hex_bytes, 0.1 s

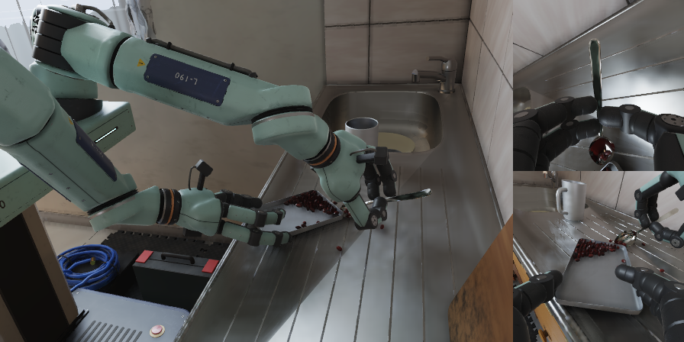R -29 442 656, 84 42 36, 43 -10 -90, 86, tips 0 -60 176, 15 31 176, -15 65 178. L 180 411 624, 60 74 30, -26 54 -80, 0, tips 0 11 159, 15 -10 161, -15 -8 160. Camera 469, -5 47 88, 99 11 0

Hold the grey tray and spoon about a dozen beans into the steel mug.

80080080080080080088E800800800800800800800800800800800800800800800FFF800800800800800800800800800
